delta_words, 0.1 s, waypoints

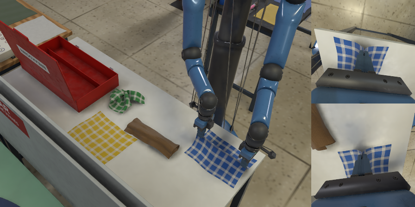R 251 1242 991, -3 100 -3, 67 4 74, 3. L 431 1241 824, -4 100 -3, -67 -5 -74, 3. Base. Camera 1305, 2 72 69, 100 -3 0

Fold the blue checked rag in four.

R down 1 tipaway 0 open 2 L near 1 tipright 1 open 3 B500500501
